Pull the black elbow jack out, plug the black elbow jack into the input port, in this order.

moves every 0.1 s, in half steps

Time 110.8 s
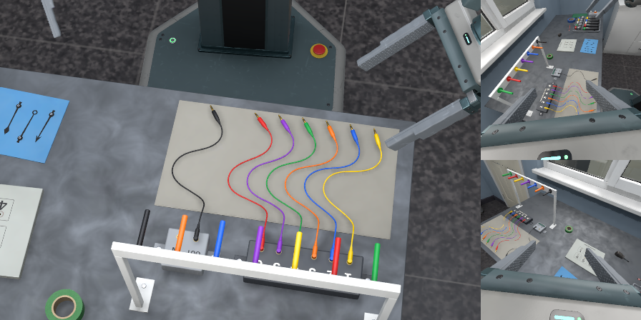C562 R406753431526565428406502467128e330755520 L543746400425564484479500598128e630756465

R501498503 L501498503500500500460
L488506500501496498460
L471516498502488496460
L444534494505476496460
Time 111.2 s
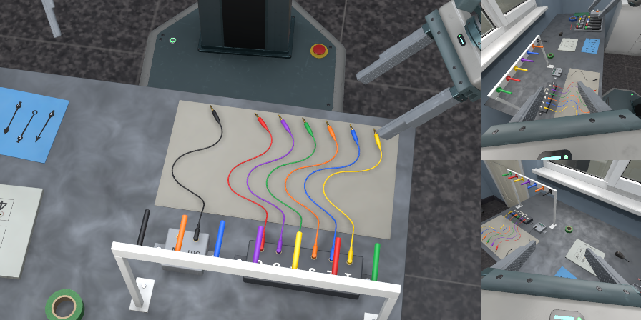C562 R406752431526565428406502467128e330755520 L541746400426565483477500597086e630756465

L416552490508466493460
L398566487509458491469
L387572486510452490500
L387574486510450490500
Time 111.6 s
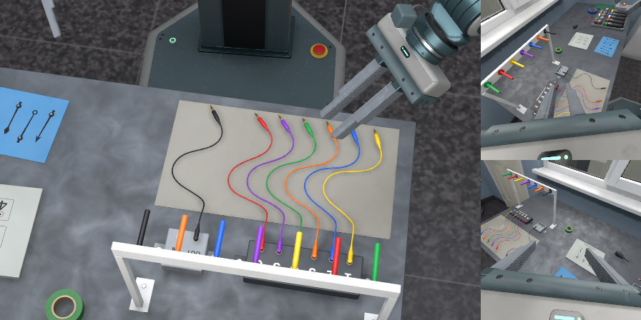C562 R406753431526565428406502467128e330755520 L525758397436570470455497589026e625759460

L387576486509450491500
L388576484509450491500
L388578484510450490500
L391580483510450490500
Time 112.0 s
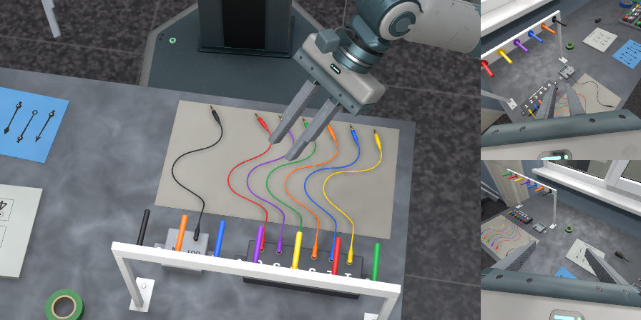C562 R406753431526565428406502467128e330755520 L510768395447575460435495576026e610765450

L391582483510450490500
L394584481510450490500
L397586480510448490500
L402590478510448490500
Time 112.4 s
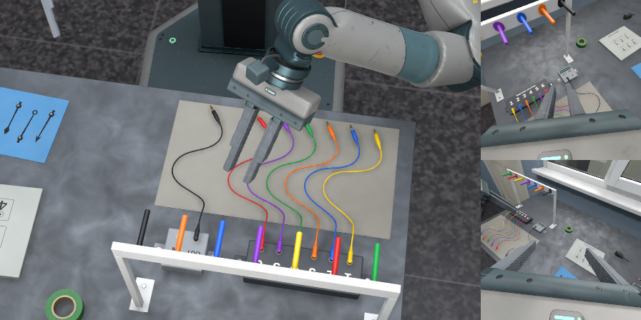C562 R406753431526565429406502467128e330755520 L491784391466581452415495553026e588771440

L406594476508450489500e365512463
L417596473508452489500e386486462
L431594469508454489500e404466463
L451584469508460490500e424468472
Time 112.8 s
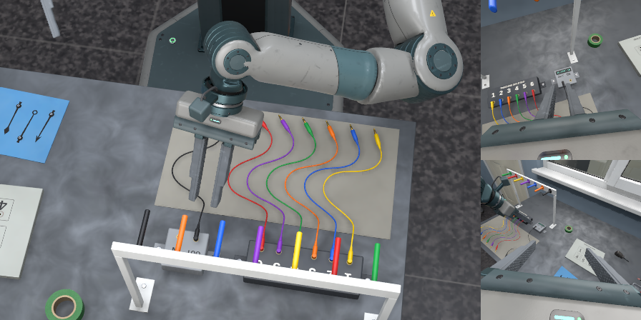C562 R406753431526565428406502467128e330755520 L477799386484585450404498529026e569771434

L470570472506468494500
L486550479505480496500
L495528488503488499500
hold
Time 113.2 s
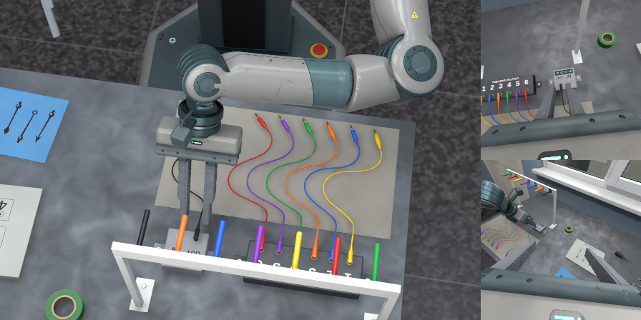C562 R406753431527565428406502467128e330755520 L474807383492587451402500517026e561769432

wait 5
L504496502
hold
hold
L504496502
hold
hold
L502500501
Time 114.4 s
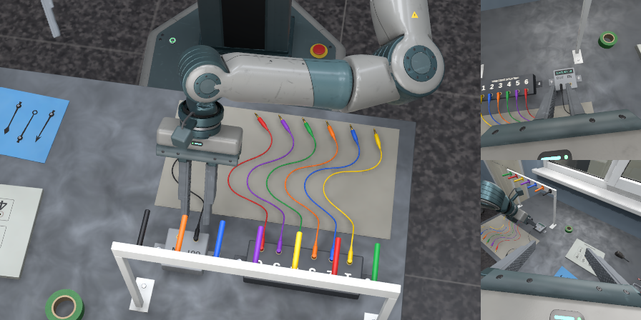C562 R406753431527565428406502467128e330755520 L474807383491587451401500517026e561769432

L500516491
L499534481
L498546474
R502498501 L498546474
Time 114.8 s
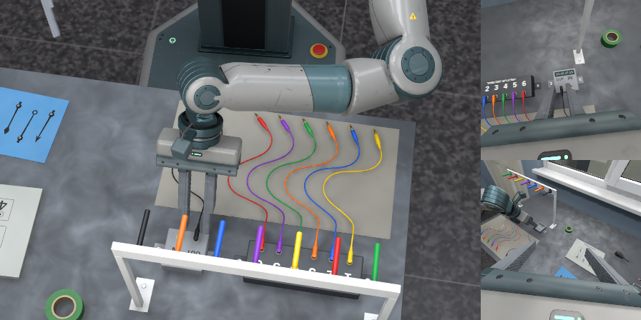C562 R406753431527565428406502467128e330755520 L474812380492587451401500517026e560771433

L500536479498502499500
L501524487
L499512493
L499506497499500502500
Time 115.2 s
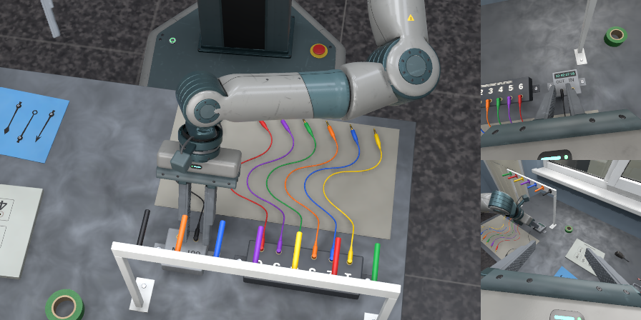C562 R406753431527565428406502467128e330755520 L474816377492587451402501518026e560772434

hold
L502498501
hold
hold
hold
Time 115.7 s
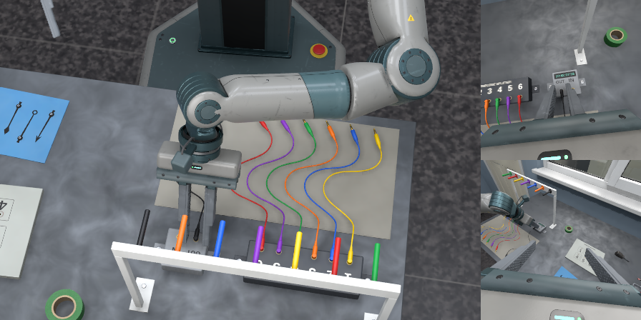C562 R406753431527565428406502467128e330755520 L474816377491586451402500517026e560773434

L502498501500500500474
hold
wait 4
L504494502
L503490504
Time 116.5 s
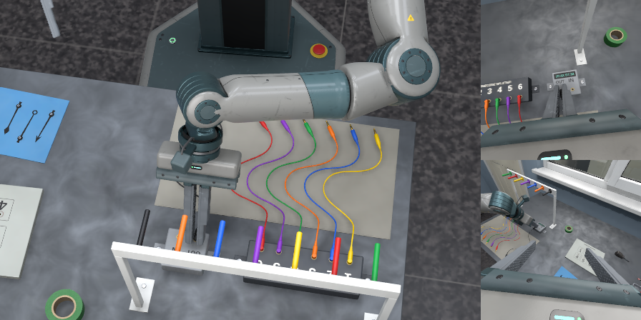C562 R406753431527565428406502467128e330755520 L474816377491587451402500517007e560773434

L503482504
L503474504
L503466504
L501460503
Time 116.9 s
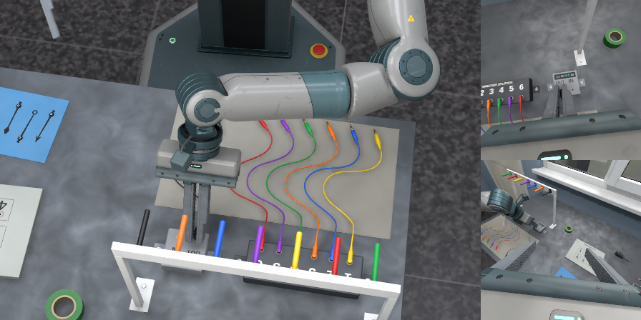C562 R406753431527565429406502467128e330755520 L474813377491587451402500517008e560772433

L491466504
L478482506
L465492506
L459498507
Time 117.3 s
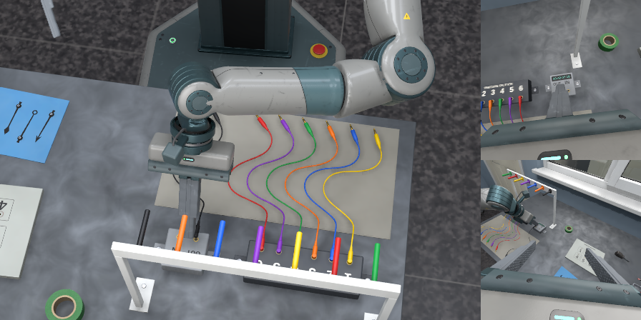C562 R406753431527565428406502467128e330755520 L470810378491587451402500517000e557770432

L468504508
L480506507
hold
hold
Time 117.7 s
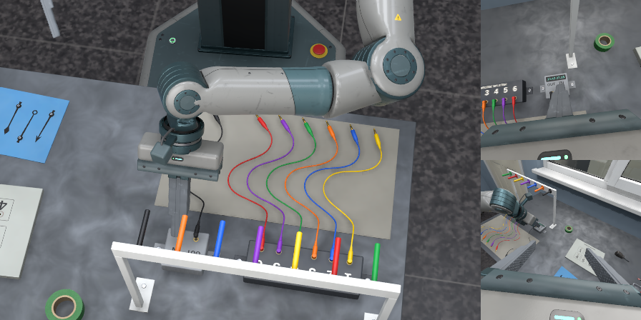C562 R406753431527565428406502467128e330755520 L467811379491587451402500517000e553770432

hold
L504492500497500501520
L509486500496500503500
L519482499493500505500
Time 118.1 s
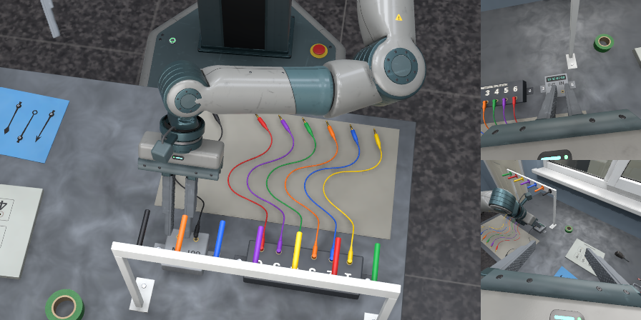C562 R406753431527565428406502467128e330755520 L467810379491586450402500517020e554770432

L529482498490502506500
L536492497490502506500
L538500498490502506500
L530512498491500504500
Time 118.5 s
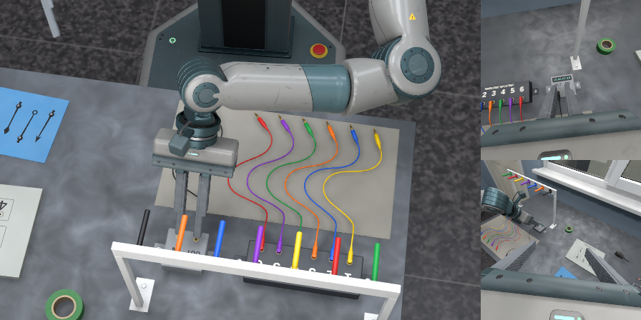C562 R406753431527565428406502467128e330755520 L472809378488583445402498518020e560771433

L521520500494500503500
L512522500
L504518500
L502512501
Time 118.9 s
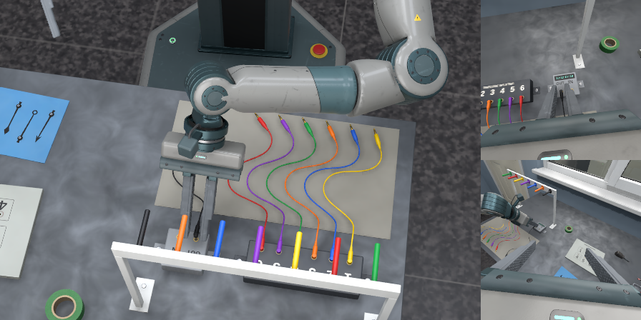C562 R406753431527565428406502467128e330755520 L474813378487581443402497518020e564774435

hold
hold
hold
hold
L502500501499500502480
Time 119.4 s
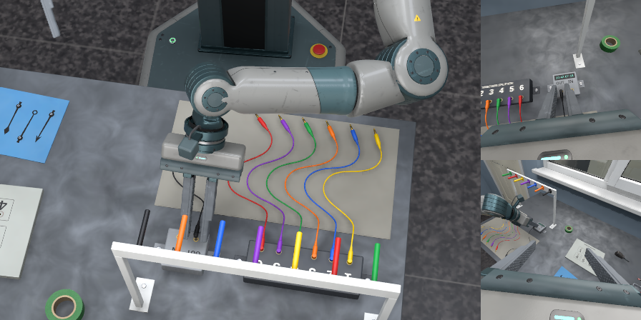C562 R406753431527565428406502467128e330755520 L474813378487581443402497518020e564774435

hold
L504498502
hold
hold
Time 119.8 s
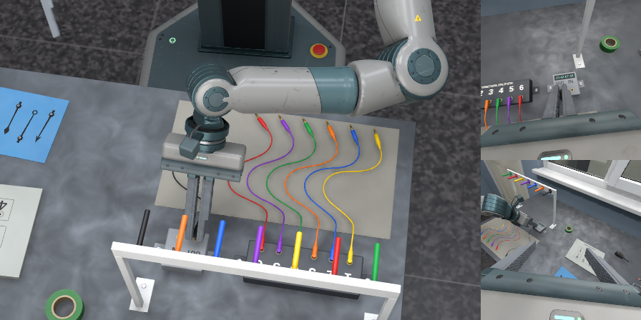C562 R406753431527565428406502467128e330755520 L474813378486581443402496518007e564774435

hold
L504496502
L502492501
L501486503501500498500
L496482503504500497500
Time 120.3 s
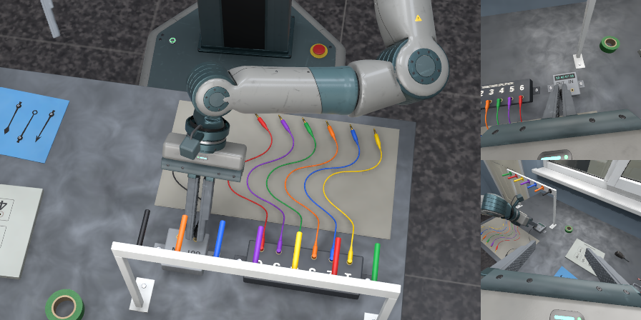C562 R406753431527565429406502467128e330755520 L474813378487581443402497518007e564774435

L485482503507500495500
L473486503511500492500
L463492505511500492500
L460496506511500492500
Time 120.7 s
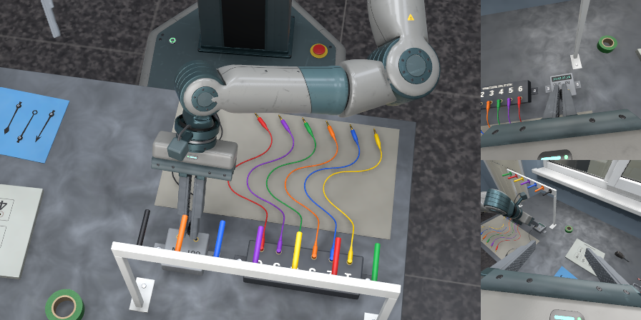C562 R406753431527565428406502467128e330755520 L470811378489584447402499518007e559771433

L469504506
L479508505
hold
hold
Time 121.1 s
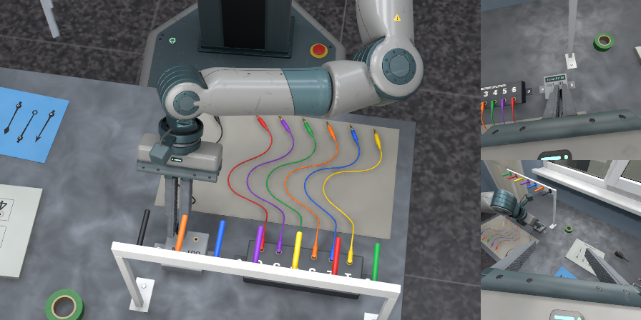C562 R406753431527565428406502467128e330755520 L466812378491586450402501518007e553770432

L499500502500500500500
hold
hold
hold
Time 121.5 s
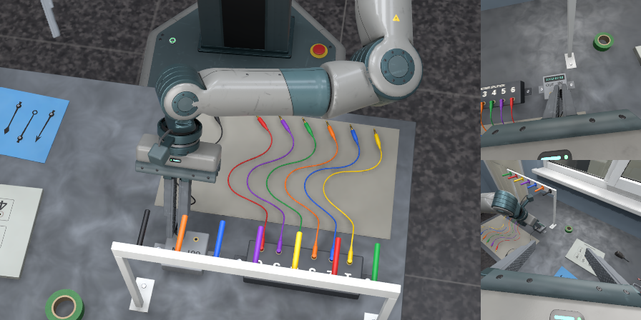C562 R406753431527565428406502467128e330755520 L466812378491586450402501518007e553771432

L504500502
L504502502
L504504502
L504508502
L504514502
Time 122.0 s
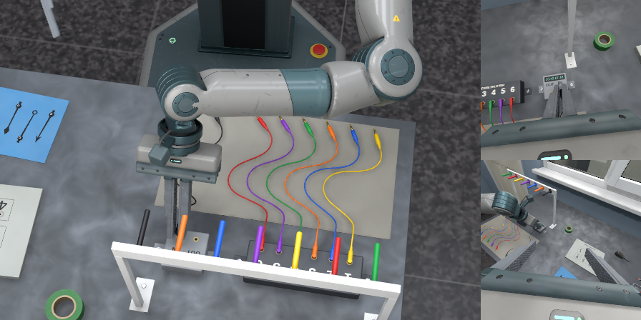C562 R406753431527565428406502467128e330755520 L466813378491586450402501518007e553771432

L503518504502500501500
L501522503503500499500
L501526503
L501526503505500498500
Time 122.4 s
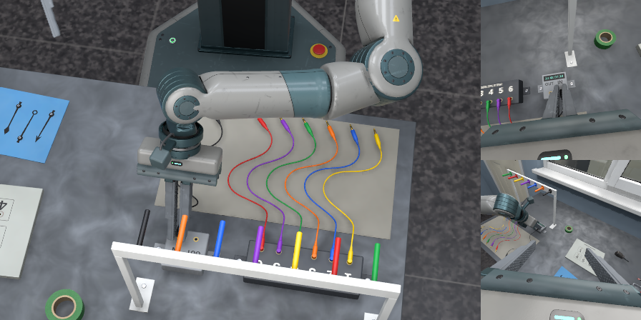C562 R406752431527565428406502467128e330755520 L466815379491586451402501518007e553772433

L503524504
hold
hold
hold
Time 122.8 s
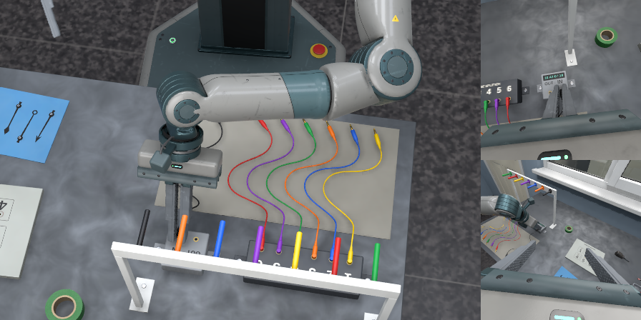C562 R406753431527565428406502467128e330755520 L466817379491587452402500518007e553772433

hold
L501508503500500500500
L502502501497500501500
L502498501
L502494501
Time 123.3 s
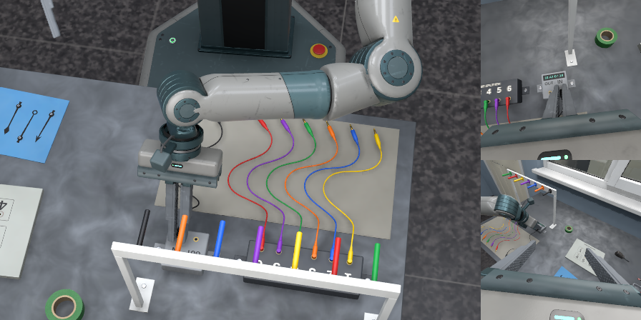C562 R406753431527565428406502467128e330755520 L466816379491587451402500518007e553773433

hold
hold
hold
L502494501497500501533
L501496503
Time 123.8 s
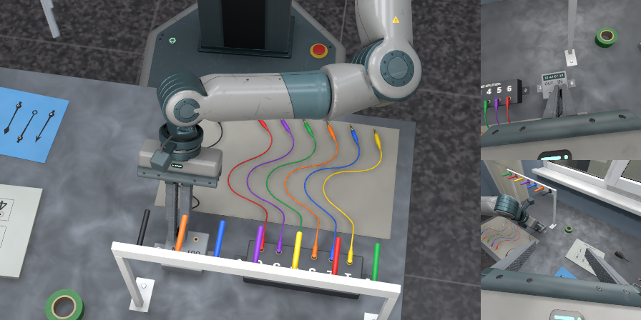C562 R406753431527565428406502467128e330755520 L466816378491587451402500518015e553773433

L501494503
L503490504
L502470508
L504444514
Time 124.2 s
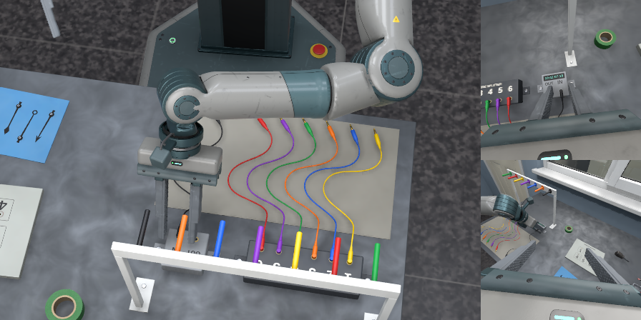C562 R406753431527565428406502467128e330755520 L466815379491586450402500518040e553772433

L504416525e504446477
L509394534e508420468
L509384542e511396463
L511386542e511398467
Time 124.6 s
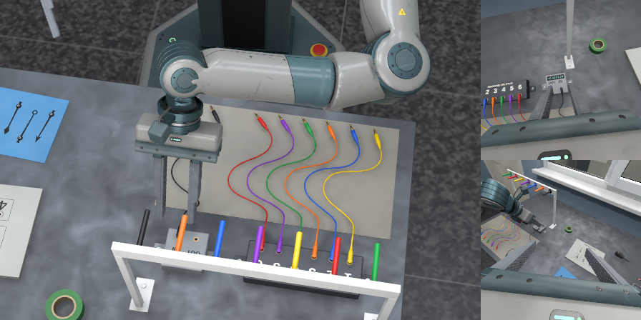C562 R406753431527565428406502467128e330755520 L466803382491586450402500518040e555762429

L510404540e505416475
L508424532e505432482
L506452522e500452488
Le501472494
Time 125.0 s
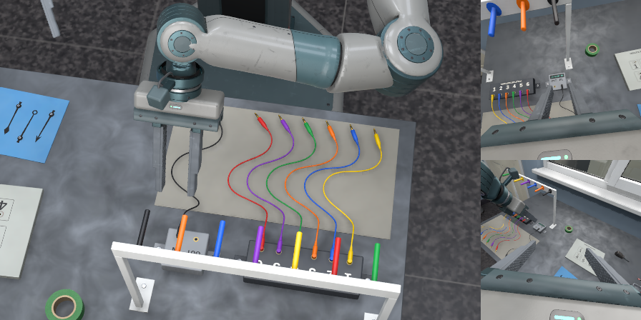C562 R406753431527565428406502467128e330755520 L468788388491586450402500518040e556750426

hold
hold
hold
hold
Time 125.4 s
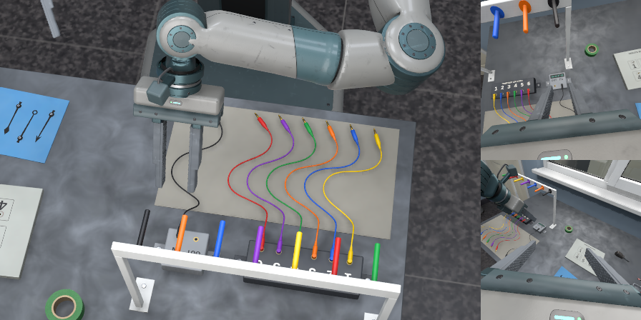C562 R406753431527565428406502467128e330755520 L468787389491586450402500518040e556749425

hold
hold
hold
hold
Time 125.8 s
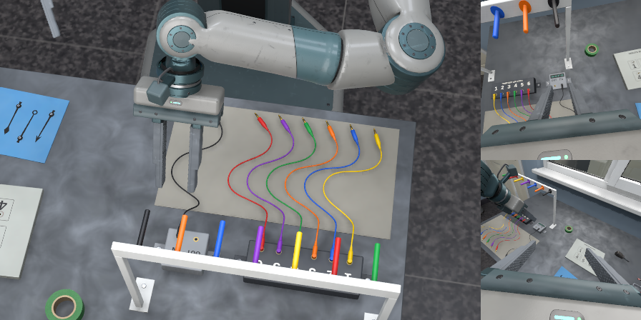C562 R406753431527565428406502467128e330755520 L468787389491586450402500518040e556749425

hold
hold
hold
hold
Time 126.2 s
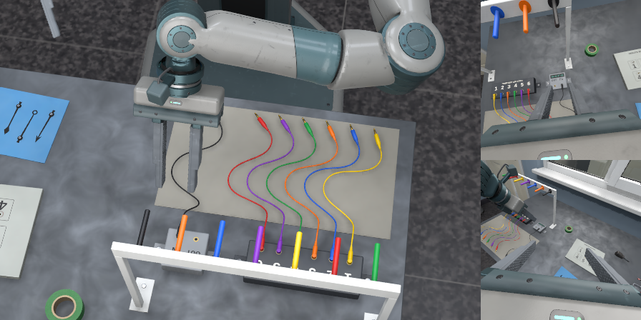C562 R406753431527565428406502467128e330755520 L468787389491586450402500518040e556749425

done
